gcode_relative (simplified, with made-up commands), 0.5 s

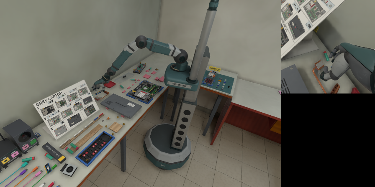R 710 236 893, 1 13 -99, 99 16 3, 22, tips 17 21 107, 17 73 108, 7 44 74. Base. Camera 52 1266 1737, 20 -79 -58, -96 -28 5

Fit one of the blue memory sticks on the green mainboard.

G91 G1 X20.9 Y-53.7 Z0.0 A9.8 B0.9 C-16.0 S23.1
